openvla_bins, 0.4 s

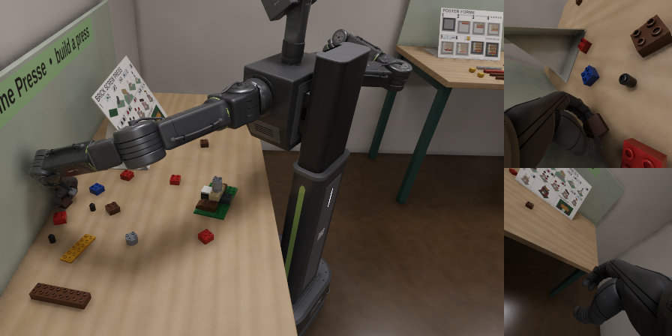R 266 -401 1584, -8 83 56, -95 -23 21, 34, tips 13 16 105, 20 62 105, 6 63 105, -8 34 55, -18 32 50. L -564 96 1069, -43 78 46, -16 44 -89, 30, tips 13 -17 105, 19 -61 105, 5 -60 106, -8 -34 55, -18 -32 50. Base. Camera 737, 8 -83 -56

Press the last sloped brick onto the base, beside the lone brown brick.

128 128 128 128 128 128 110 128 128 128 128 128 128 128 128 128 128 128 128 128 128 128 129 123 124 128 128 128 93 128 131 128 128 130 128 128 125 128 128 128 128 128 128 128 128 128 128
